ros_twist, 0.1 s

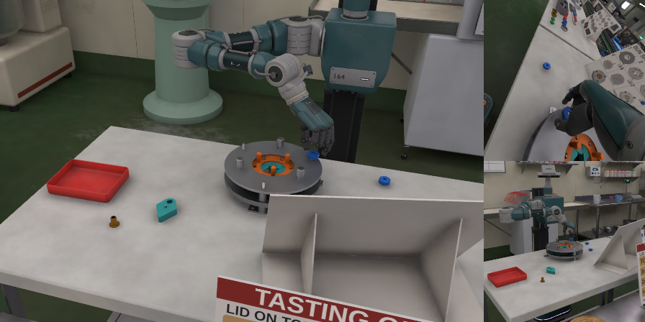R 412 -46 95, 0 0 -100, 35 94 1, 20, tips 15 23 124, 15 72 126, 6 43 74, -10 40 66, -21 39 59. Base. Camera 1511 37 718, -83 -21 -52, -26 97 2

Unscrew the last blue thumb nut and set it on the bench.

twist: {linear: {x: 0.061, y: -0.054, z: -0.001}, angular: {x: 0.00, y: 0.00, z: 0.00}}
gripper: {position: 0.019}
thumb: {thumb_x: 0.000, thumb_y: 0.000, thumb_z: 0.000}
index: {index_x: 0.000, index_y: 0.000, index_z: 0.000}
middle: {middle_x: 0.000, middle_y: 0.000, middle_z: 0.000}
ring: {ring_x: 0.000, ring_y: 0.000, ring_z: 0.000}
little: {little_x: 0.000, little_y: 0.000, little_z: 0.000}
cmd_vel: {linear: {x: 0.000, y: 0.000}, angular: {z: 0.00}}
